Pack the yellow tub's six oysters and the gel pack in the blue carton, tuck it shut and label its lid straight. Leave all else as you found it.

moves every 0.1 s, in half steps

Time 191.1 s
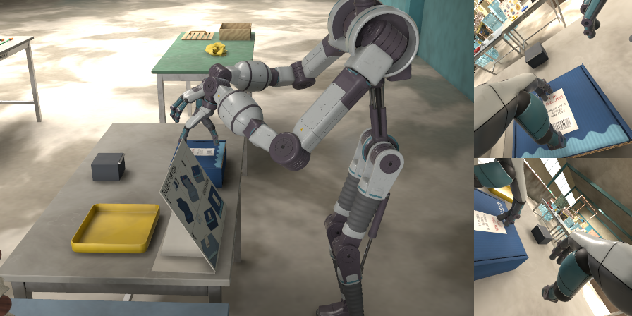C524 R445708822463593502423471443066t522515653i534601655m509601654e582678892 L466718769523597498597478508104t521498654i534368651m510379653e546692683

L513514499i500516503m499506502
L511514500i500516503m499507502
L510514502i500517503m499506502
Li500516503
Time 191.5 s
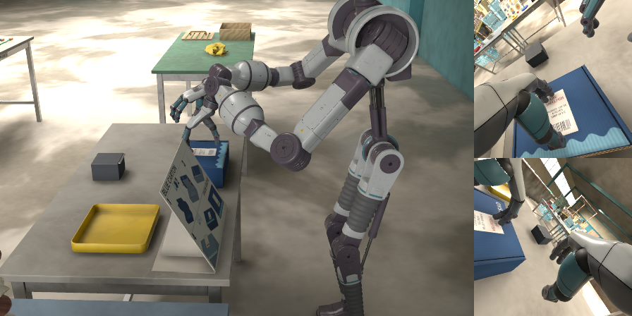C524 R445708822463593502423471443066t522515653i534601655m509601654e582678892 L467718769523597499597477508094t521498654i534381654m508387655e547693683

Li500513501m500501500
hold
L506516500m500499500
Lm500498500
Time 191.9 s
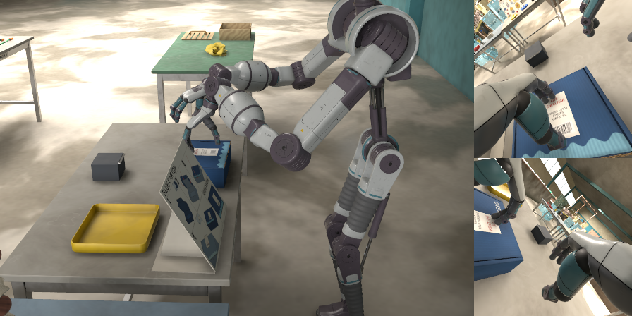C524 R445708822463593502423471443066t522515653i534601655m509601654e582678892 L467718769523597499597477509089t521498654i534389654m508388655e547693683

Lm500498500
L504508501500502494500t500498500i500504500m500504500
L503496500501504499500t500495500i500504500
L503492500503508506500t500492500m501507500
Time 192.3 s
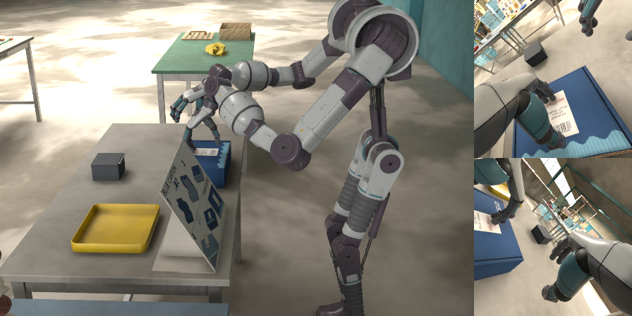C524 R445708822463593502423471443066t522515653i534601655m509601654e582678893 L468718769524597498597476508085t521497654i534395655m508388655e547693683

L500494500503512517500t500491500m501505500
L500504500504516524500t500497500m500505500
L500512500504518527500t500497500m500504500e526508452
L501512501504518524500t500500499i500501500m500501500
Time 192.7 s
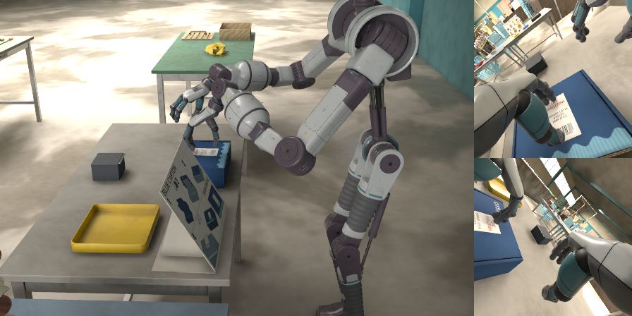C524 R445708822463593502423471443066t522515653i534601655m509601654e582678893 L467718769509600499600491497073t521490654i534397655m509396655e551694676

L500516500504514518500t501492500i500505500m500503500
L501522501503508509500t500499500i500499500m500501500
L501524501i500499500
L500516500501500501500t500502500
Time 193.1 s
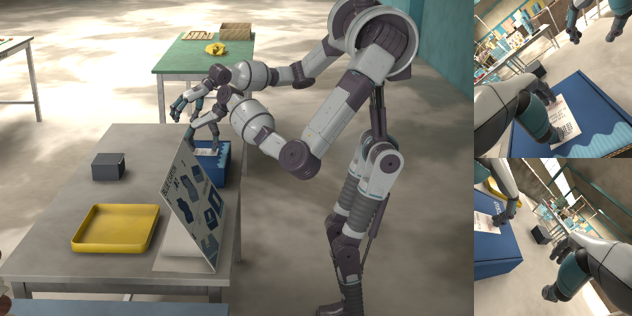C524 R445708822463593502423471443066t522515653i534601655m509601654e582678893 L467721769500600500600500490068t522486653i534398655m509397655e554695672

L500510500t500501500i500499500
Lm500499500
hold
Lm500499500
Lt500499500i500501500m500501500
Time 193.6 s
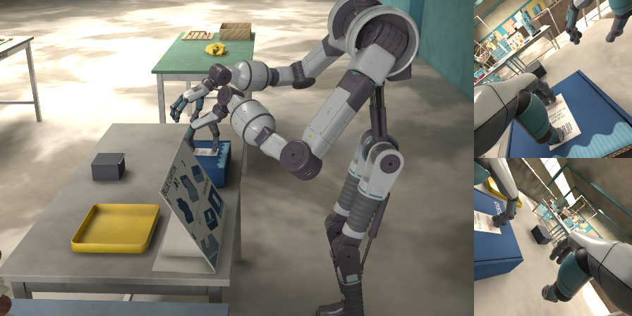C524 R445708822463593502423471443066t522515653i534601655m509601654e582678892 L467721769499600500600501490069t521487653i534398655m509398654e554695672

Lt500495500i500505500m500505500
Lt500491500i500509500m500509500
Lt500488500i500512500m500511500
Lt500489500i500512500m500511500
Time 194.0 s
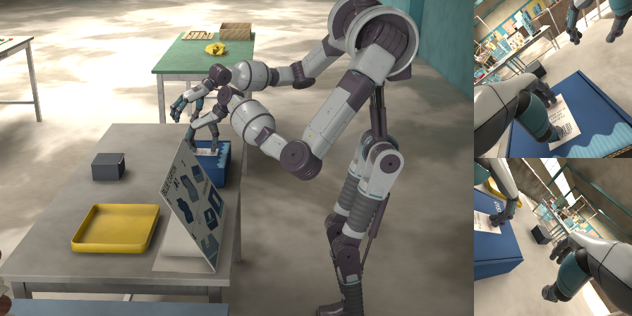C524 R445708822463593502423471443066t522515653i534601655m509601654e582678892 L467721769499600501600501490054t521480654i534405655m509407654e554695672

Lt500489500i500512500m500511500
Lt500490500i500512500m500511500
Lt500489500i500513500m500511500
Lt500488499i500513499m500511500
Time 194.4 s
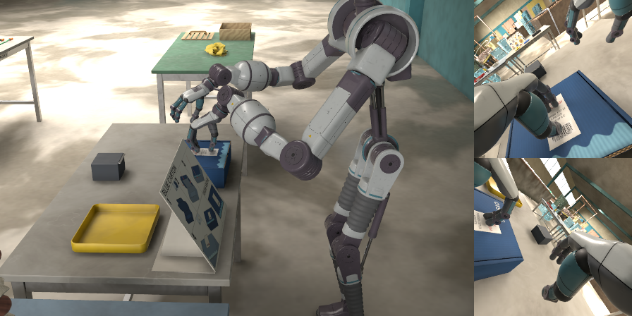C524 R445708822463593502423471443066t522515653i534601655m509601654e582678892 L467721769499600501600501490034t521473654i534417655m509419654e554695672

L500508497t500487499i500507499m500505500
Lt500486499i499506499m500505500
Lt501493498m500503499
Lt502482494i498510497m500510496
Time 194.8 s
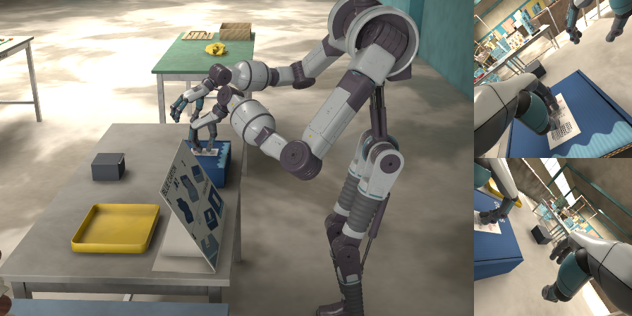C524 R445708822463593502423471443066t522515653i534601655m509601654e582678892 L467721769500600500600500490013t521460653i533427654m509427654e554695672

Lt503472489i498516495m499515493
Lt503473490i498516495m499514494
hold
L501502501t502487495i498508497m500504498
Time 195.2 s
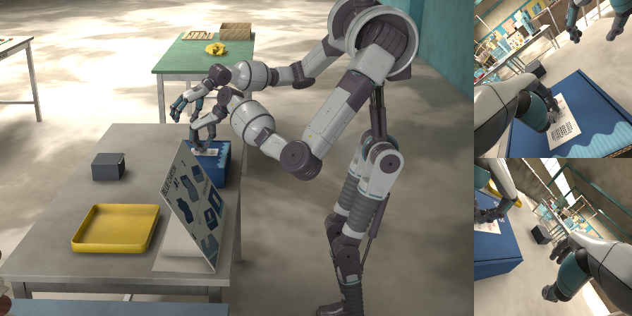C524 R445708822463593502423471443066t522515653i534601655m509601654e582678893 L467722769499600500600501490000t523446648i533435652m508437650e555695671

Lt499513505i501493502m501490504
Lt499510504i500494502m500492504
L500502500t499509504i501493502m500492504
Lt499505502i501494502
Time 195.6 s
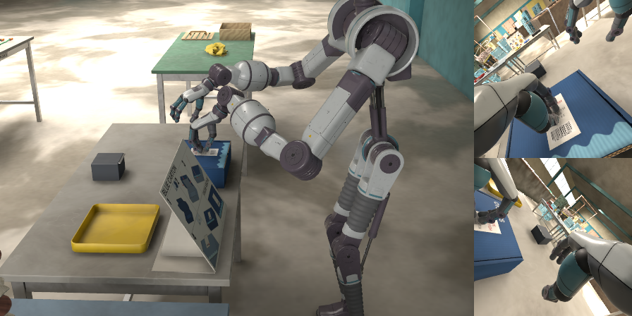C524 R445708822463593502423471443066t522515653i534601655m509601654e582678892 L467721769499600500600501490003t522454652i533431653m509430654e555695672

Li501495502
Lt500504502
Li501496501m500498500
Lt500503501i501496501m500499500
Lt500504501
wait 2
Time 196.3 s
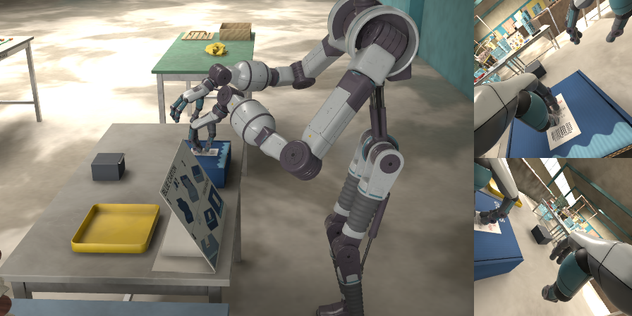C524 R445708822463593502423471443066t522515653i534601655m509601654e582678892 L467721769499600500600501490008t521455653i534427655m509427654e554695672

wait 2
L497506500t500504500
L494506500t500505500
L492506500
L492506500
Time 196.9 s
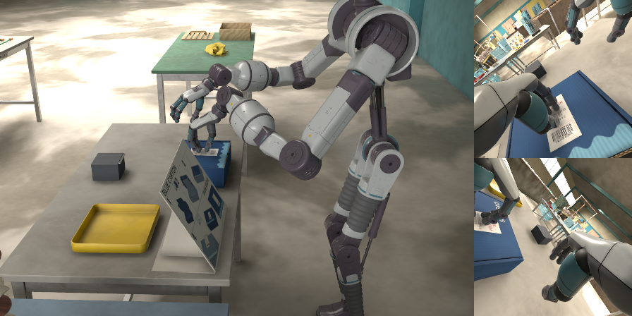C524 R445708822463593502423471443066t522515653i534601655m509601654e582678892 L466721769500600500600501490010t521458653i534428654m509427654e554695672

L492506500
L493506501t500500501
L494506500t500498500
Lt500496500
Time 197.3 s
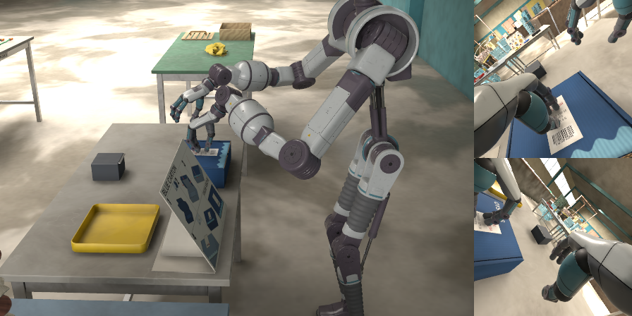C524 R445708822463593502423471443066t522515653i534601655m509601654e582678892 L465721769500600500600500490014t521462654i534427655m509427654e553695672

L496508499t500495499i500499501
Lt500494499
Lt500494499
Li500498500
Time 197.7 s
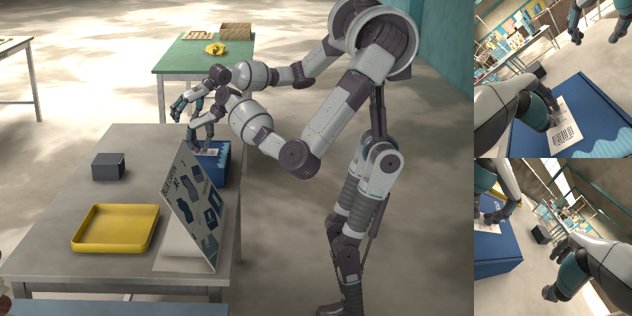C524 R445708822463593502423471443066t522515653i534601655m509601654e582678892 L464721769499600501600501490008t521456653i534428655m509427654e553695672

L501494499t500503500i500494500m500497500
L501468499t500508500i500489500m500494500
L510434499t500512500i500488500m500490500
L524408499t500512500i500490500m500489500e475478497
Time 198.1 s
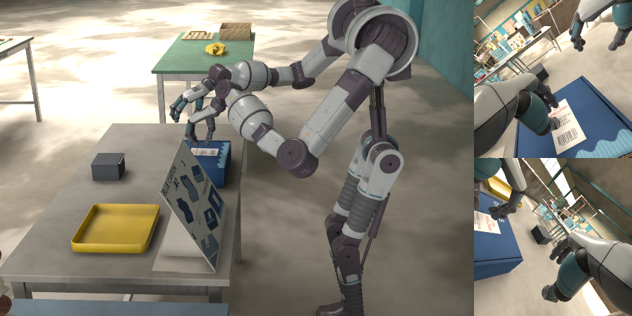C524 R445708822463593502423471443066t522515653i534601655m509601654e582678893 L465714769499600501600501490021t521462653i534419655m509421654e552694672

L547408497t500512500i500491500m500489500e480480491
L565414493t500511500i500491500m500489500
L578426491t500512500i500490500m500489500
L578438491t500512500i500489500m500489500
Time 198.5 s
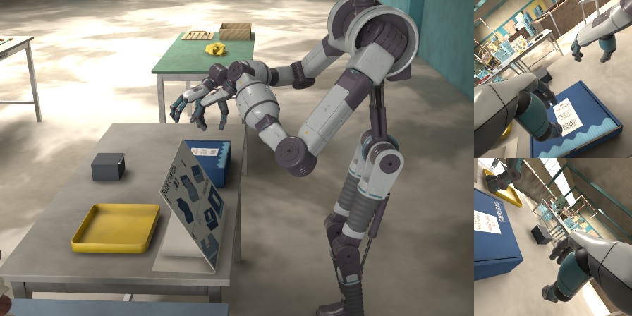C524 R445708822463593502423471443066t522515653i534601655m509601654e582678893 L479695768499600501600501490052t521478653i534406655m509406654e550691670

L564452494t500512500i500489500m500489500
L543470495t500512500i500489500m500489500
L523484498t500511500i500489500m500489500
L510496499t501510500i500490500m500489500
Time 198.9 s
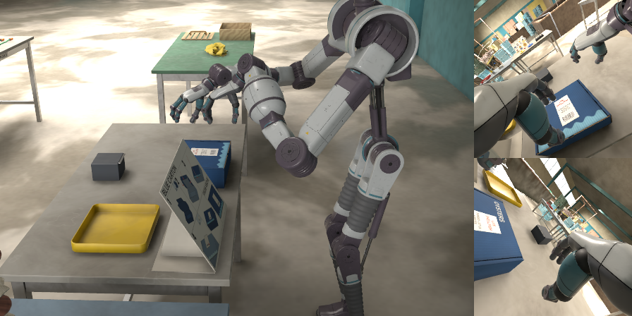C524 R445708822463593502423471443066t522515653i534601655m509601654e582678893 L487689767499600500600501490080t521492653i534392655m509392655e550692670

Lm500493500
hold
L500500500t500502500
hold
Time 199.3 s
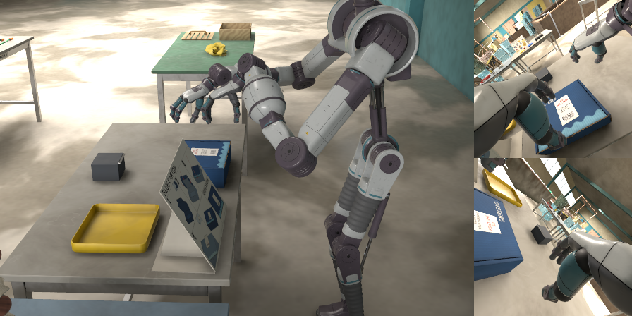C524 R445708822463593502423471443066t522515653i534601655m509601654e582678893 L487689767500600500600501490090t522497653i534387655m509387654e550692670

hold
hold
hold
hold
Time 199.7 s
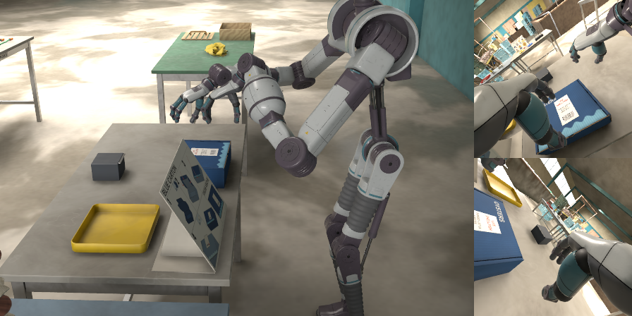C524 R445708822463593502423471443066t522515653i534601655m509601654e582678893 L487689767500600500600500490090t521498653i534387655m509387654e550692670

hold
hold
hold
hold
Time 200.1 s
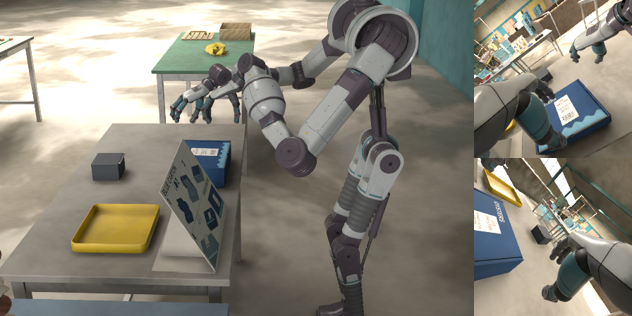C524 R445708822463593502423471443066t522515653i534601655m509601654e582678893 L487689767500600500600500490090t521498653i534387655m509387654e550692670

done
